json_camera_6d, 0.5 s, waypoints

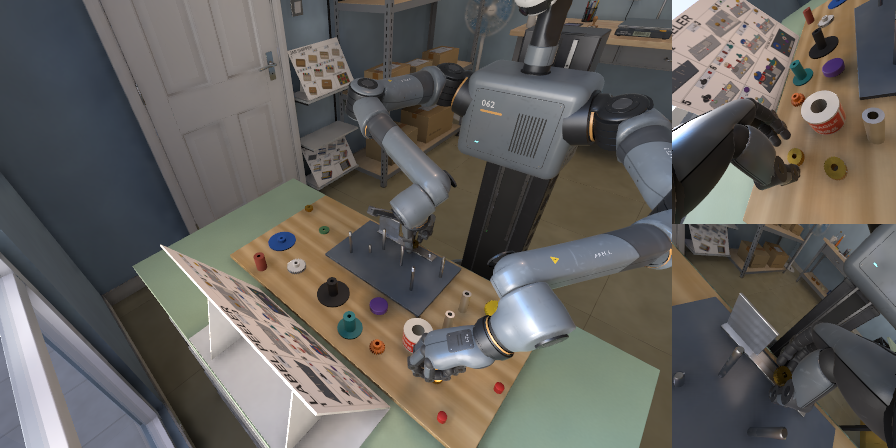R 204 50 889, 6 77 63, 49 -58 65, 31, tips 17 23 123, 26 71 125, 6 71 125, -13 40 66. L 190 264 615, 6 76 64, 99 3 -13, 38, tips 17 -20 124, 26 -74 125, 6 -75 125, -13 -40 67. Base. Camera 662, -6 -77 -64
{"right": {"position": [0.204, 0.050, 0.889], "rotation": [-0.868, -0.270, 0.417, 0.493, -0.576, 0.652], "gripper": 0.031, "thumb": [0.017, 0.023, 0.123], "index": [0.026, 0.071, 0.125], "middle": [0.006, 0.071, 0.125], "ring": [-0.013, 0.040, 0.066]}, "left": {"position": [0.190, 0.264, 0.615], "rotation": [0.120, -0.644, 0.755, 0.991, 0.028, -0.133], "gripper": 0.038, "thumb": [0.017, -0.020, 0.124], "index": [0.026, -0.074, 0.125], "middle": [0.006, -0.075, 0.125], "ring": [-0.013, -0.040, 0.067]}, "base": [0.000, 0.000, 0.000]}

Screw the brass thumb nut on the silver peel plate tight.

{"right": {"position": [0.205, 0.050, 0.888], "rotation": [-0.988, 0.137, -0.073, -0.144, -0.626, 0.767], "gripper": 0.007, "thumb": [0.017, 0.030, 0.124], "index": [0.025, 0.064, 0.124], "middle": [0.006, 0.066, 0.124], "ring": [-0.013, 0.040, 0.066]}, "left": {"position": [0.190, 0.264, 0.615], "rotation": [0.120, -0.644, 0.755, 0.991, 0.029, -0.133], "gripper": 0.038, "thumb": [0.017, -0.020, 0.123], "index": [0.026, -0.075, 0.125], "middle": [0.006, -0.074, 0.125], "ring": [-0.013, -0.040, 0.066]}, "base": [0.000, 0.000, 0.000]}
